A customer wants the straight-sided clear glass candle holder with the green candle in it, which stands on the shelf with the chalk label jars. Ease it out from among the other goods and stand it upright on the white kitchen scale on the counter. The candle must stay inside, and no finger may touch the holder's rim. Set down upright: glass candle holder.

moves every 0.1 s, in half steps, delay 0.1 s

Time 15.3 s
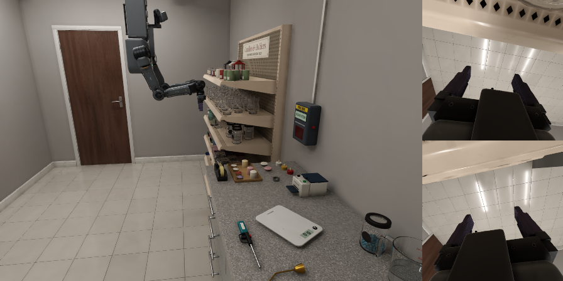C518 R478600784500600500511500401094e392562770 L471607913500600500511500401094e384560889

hold
R500504500 L500504500
R500512500e500512500 L500512500e500512500
R500526500e500528500 L500526500e500528500
R498538499e500540500 L498538499e500540500
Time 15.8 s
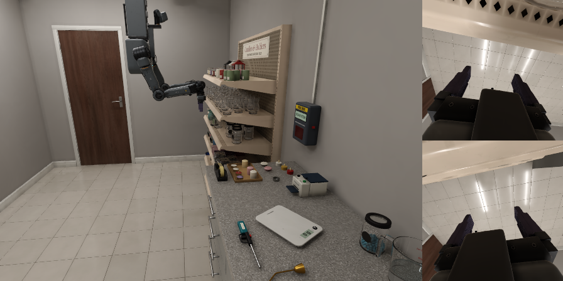C518 R478603784500600500511500401094e392565770 L471610913500600500511500401094e384563889

R500546500e498542499 L498546499e500542500
R500552500e500542497 L500552500e498542499
R499546502e498542499 L500546500e500542500
R500544500e498542499 L500544500e500542500
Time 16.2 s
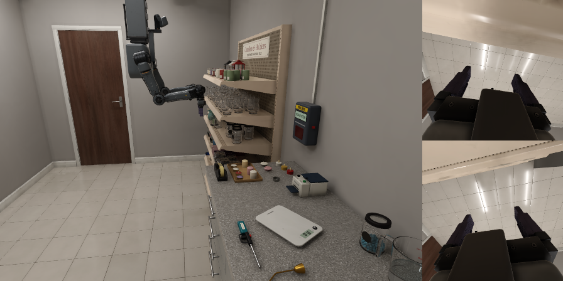C518 R478613784500600500511500401094e392574769 L471621913500600500511500401094e384573889

R500542500e500542500 L502542501e500542500
R500542500e500542500 L500542500e500542500
R500540500e500542500 L500540500e500542500
R500540500e502540501 L500540500e500542500
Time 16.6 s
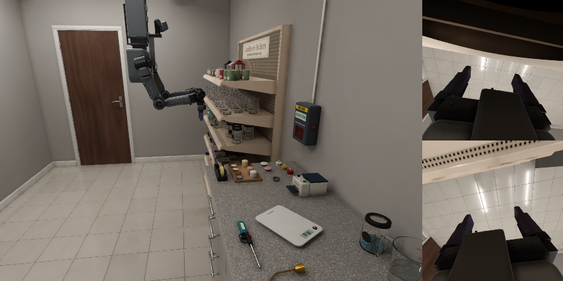C518 R478623784500600500511500401094e392584769 L471630913500600500511500401094e384582889

R500538500e502540501 L500538500e500540500
R500540500e500540500 L500540500e500540500
R500540500e500540500 L500542500e500540500
R500538500e500540500 L500538500e500540500
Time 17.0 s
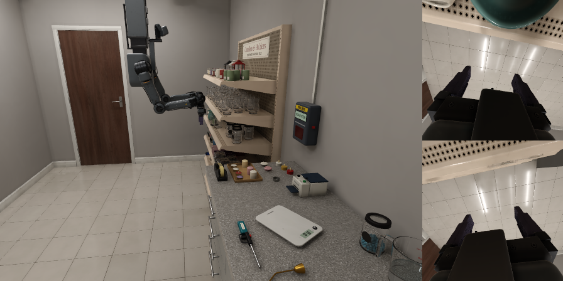C518 R478632784500600500511500401094e392593769 L471639913500600500511500401094e384591889

R500538500e500540500 L500538500e500540500
R500536500e502540501 L500536500e500540500
R500528500e502538504 L500526500e502540501
Re502524504 L500514500e502524501
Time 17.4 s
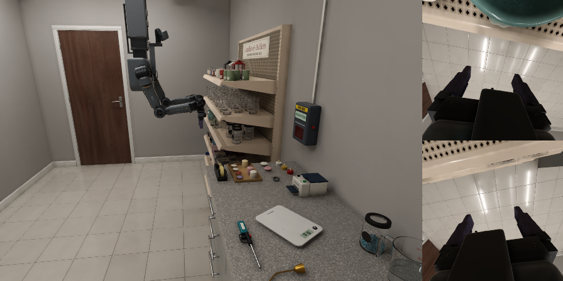C518 R478639784500600500511500401094e392601770 L471647913500600500511500401094e384600889

R502502501
hold
hold
R498502499
hold
